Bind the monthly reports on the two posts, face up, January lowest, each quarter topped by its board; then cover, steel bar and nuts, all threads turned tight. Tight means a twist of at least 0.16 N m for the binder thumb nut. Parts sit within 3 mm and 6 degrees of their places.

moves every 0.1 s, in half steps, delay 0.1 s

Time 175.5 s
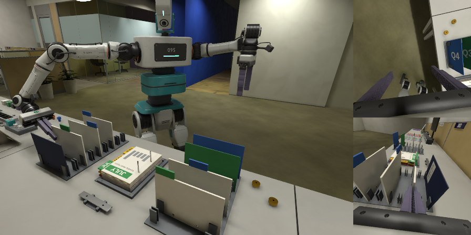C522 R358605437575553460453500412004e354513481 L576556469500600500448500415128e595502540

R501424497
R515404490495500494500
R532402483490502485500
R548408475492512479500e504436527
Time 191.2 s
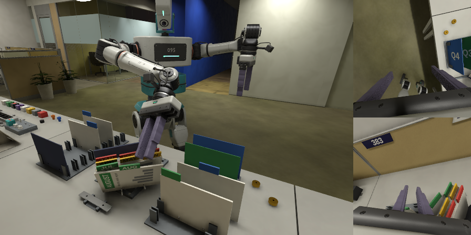C522 R473572354474565429425533558027e428510440 L576556469500600500448500415128e595502540

R475504587519532513500
R473508588519532513500e530494503
R471512587520532515500e529500504
R469516583520530515500
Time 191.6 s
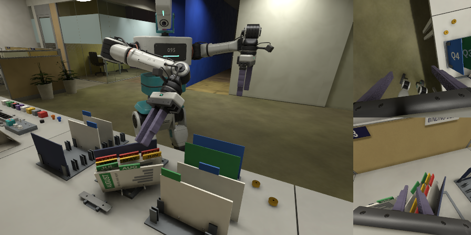C522 R468573373453571447438516577027e434508441 L576556469500600500448500415128e595502540

R468526582520530515500
R469534575520532515500e527524505
R474536566518530514500e532516507
R485524538511518508500e524508504
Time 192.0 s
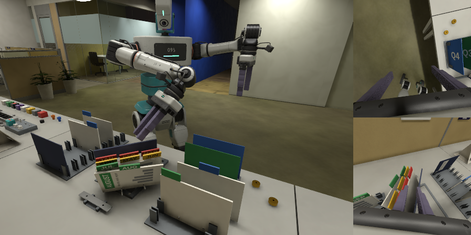C522 R461578391435570470456497590027e438511441 L576556469500600500448500415128e595502540

R495508513
R498500501500502500500
hold
hold
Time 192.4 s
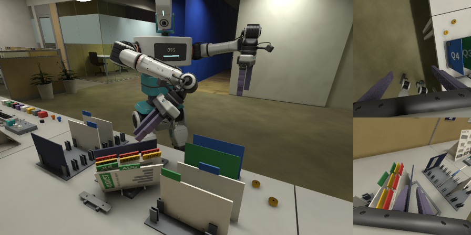C522 R459581396431569479463491593027e441512442 L576556469500600500448500415128e595502540

hold
R501514497
R501528497503500501500
R501534497504500503500
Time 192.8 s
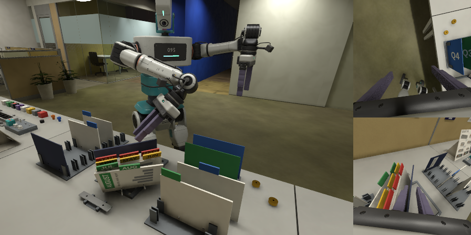C522 R459581396431569479464492593027e442513442 L576556469500600500448500415128e595502540

R503534496504498503500
R502536499
R499538503
R500540504
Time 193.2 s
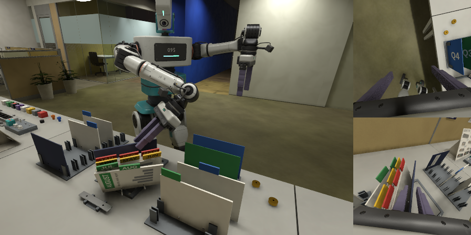C522 R460589395430568480463489592027e445518443 L576556469500600500448500415128e595502540

R500538504
R499524503
hold
hold
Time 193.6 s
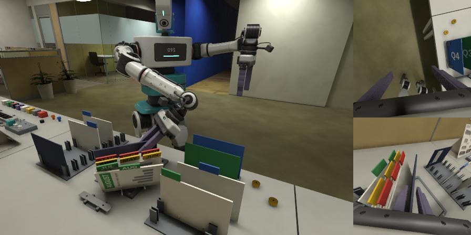C522 R459596396430568480463489592027e446523444 L576556469500600500448500415128e595502540

R500500500500500500473
hold
hold
hold
hold
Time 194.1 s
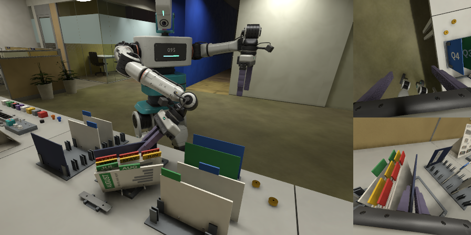C522 R459596396429568480463489592006e446523444 L576556469500600500448500415128e595502540

hold
hold
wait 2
R499498503495500498500
R499498507491500495500
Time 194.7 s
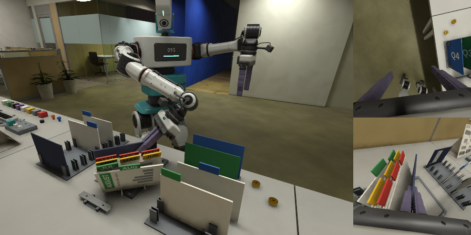C522 R459596396429568481463488592006e446523444 L576556469500600500448500415128e595502540

R497496512488498493500
R497494517482496491500e456476488
R498494519481494489500e459472488
R498492519481494489500e460478490
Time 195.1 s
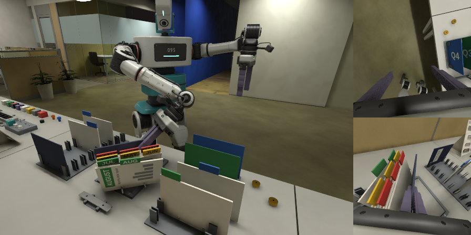C522 R458597400432568472461498592006e440520442 L576556469500600500448500415128e595502540

R500492518481494489500
R500494518481494489500
R500494518481494489500
R500494518481494489500
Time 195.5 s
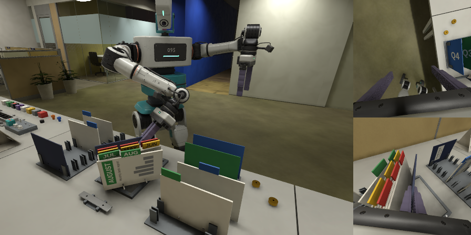C522 R457597404437568462457511590006e433517440 L576556469500600500448500415128e595502540

R497494517481494489500
R495494518480494490500
R495496518480494490500
R495496518480494492500
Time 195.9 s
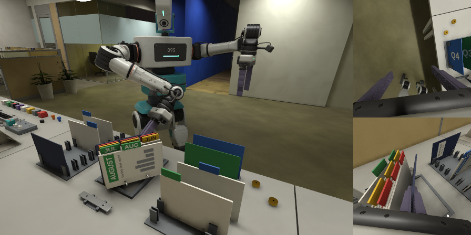C522 R456597408445567450454525585006e427517440 L576556469500600500448500415128e595502540

R493496517480494492500
R494496516482494491500
R496494511487496495500
hold
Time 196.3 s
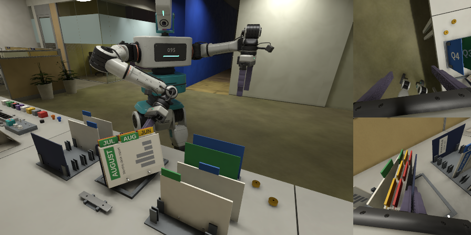C522 R454597412452565441452537580006e422517439 L576556469500600500448500415128e595502540

hold
hold
hold
R503490505491496500500
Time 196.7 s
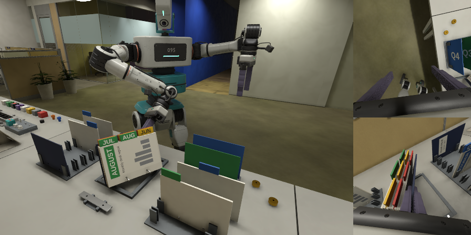C522 R454597412452565441452537580006e422517439 L576557469500600500448500415128e595502540

R506488508488490499500
R507486510487486500500
R505486511485488501500
R505488511485488501500
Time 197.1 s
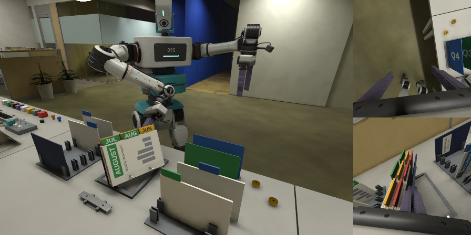C522 R455597413459564435446541574006e421517439 L576557469500600500448500415128e595502540

R506486508487488500500
R506486508487488500500
R504486509487488500500e506494499
R503490507488486499500e504494500
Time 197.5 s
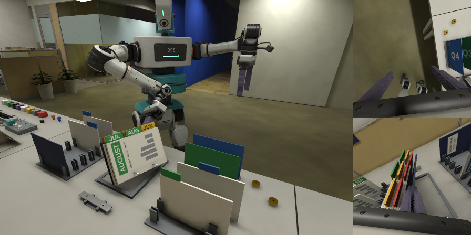C522 R456596415466560428440546566006e420516439 L576556469500600500448500415128e595502540

R504492505488486497500
R502494504489486496500
R501492502490484498500
R501492502490484498500
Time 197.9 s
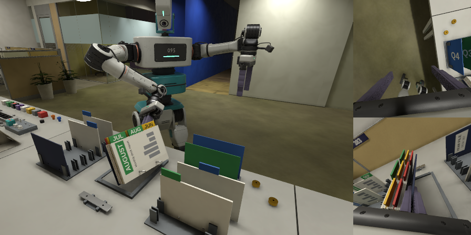C522 R457596416477559423434549557006e418515440 L576557469500600500448500415128e595502540

R503492501489486496500
R503494501489486496500
R503494501489484496500e481508502 Le501500502
R503494501489484496500e473514504
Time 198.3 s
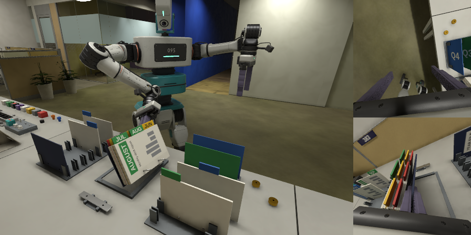C522 R457597416488557419429552547006e413514440 L576557469500600500448500415128e595502540

R503492501489486496500
hold
hold
hold
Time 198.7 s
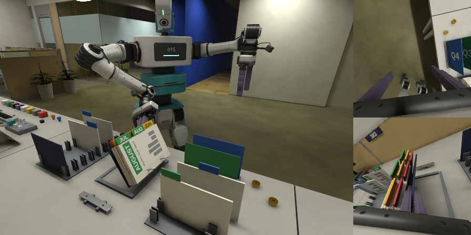C522 R458597416496556418426554541006e408515441 L576557469500600500448500415128e595502540

hold
hold
Re488524503
Re469544508
Re459554513
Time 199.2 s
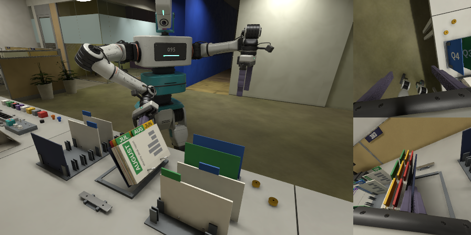C522 R458597416496556417426554541006e407516441 L576557469500600500448500415128e595502540

R500490500492498497500e458556518
Re463554520
R503490501492500497500e470554521
Re475554523
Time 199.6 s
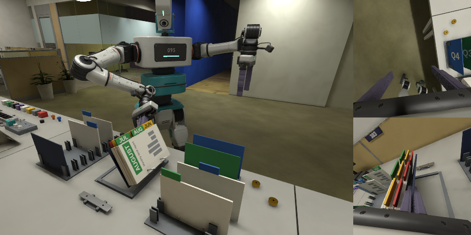C522 R457597416496557418426554540006e397527445 L576557469500600500448500415128e595502540

Re476552525
Re479550526
Re480548527
R504486498e482548528
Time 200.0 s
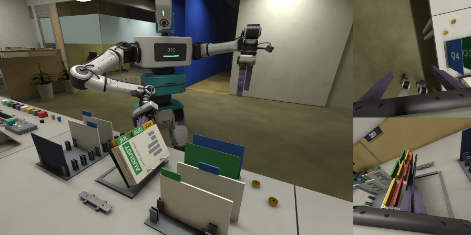C522 R457597417496557418426554541006e392538450 L576557469500600500448500415128e595502540

Re483548530
Re486546531
Re487546533
Re489548536
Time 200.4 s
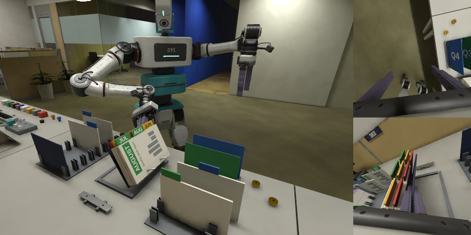C522 R458597416496557418426554541006e388547456 L576557469500600500448500415128e595502540

Re492548539
Re493542537
R499486498
hold
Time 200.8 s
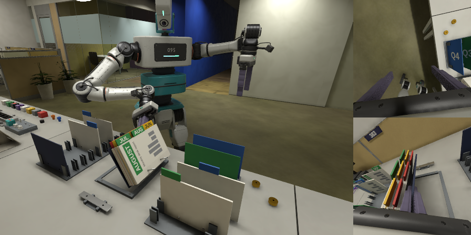C522 R458597417496557418426554541006e386557464 L576556469500600500448500415128e595502540

hold
hold
hold
R498498501489500496500
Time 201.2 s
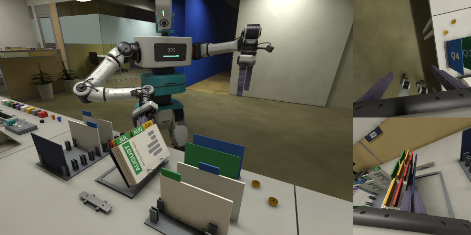C522 R458597416496557418426554540006e385557464 L576557469500600500448500415128e595502540

R496508502488500493500
R495514504489500490500
R495510503489500490500
R495508503488500493500
